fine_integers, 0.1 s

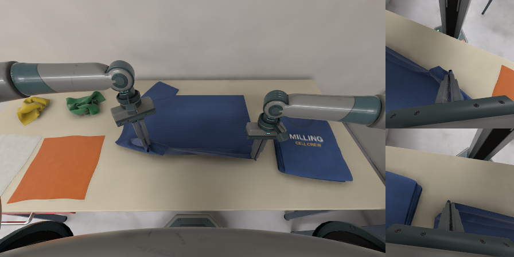R 427 -265 866, -21 -1 -98, 0 100 -1, 4. L 435 181 958, -27 -8 -96, -52 85 8, 5. Base. Head 0 55. Camera 128 -1 1491, 57 0 -82, 0 -100 0
42666,-26528,86571,28,-29284,80,361,43550,18107,95802,7836,-27430,23,544,0,0,0,6,9594

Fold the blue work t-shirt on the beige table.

41080,-25904,84967,42,-29366,64,11,41322,18734,93213,7820,-27431,22,691,4,4,0,3,9592
